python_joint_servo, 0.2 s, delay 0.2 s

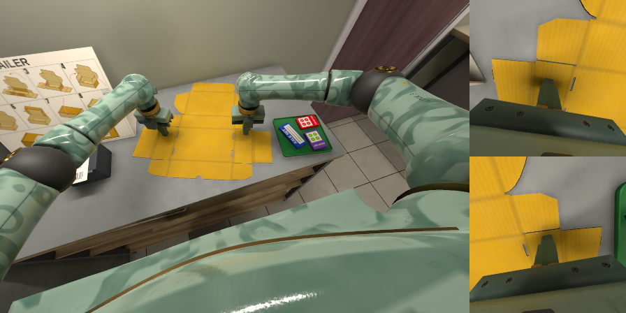R joints 75 34 -91 87 98 -90 98, 504 -179 15, 1 0 -100, -27 -96 0, 0. L joints 70 12 -71 51 92 -100 42, 593 131 15, 0 0 -100, -43 -90 0, 0. Torso joints 310. Base. Camera 137 -19 547, 45 -14 -88, -30 -96 0
right.servo_j([1.313, 0.596, -1.580, 1.525, 1.702, -1.573, 1.706])
right.gripper.move(0.000)
left.servo_j([1.230, 0.210, -1.233, 0.897, 1.600, -1.737, 0.728])
left.gripper.move(0.000)
torso.move(0.310)
base.move(0.000, 0.000, 0.000)

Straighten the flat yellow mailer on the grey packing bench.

right.servo_j([1.311, 0.573, -1.577, 1.481, 1.704, -1.577, 1.635])
left.servo_j([1.209, 0.250, -1.239, 0.970, 1.599, -1.740, 0.813])
torso.move(0.309)
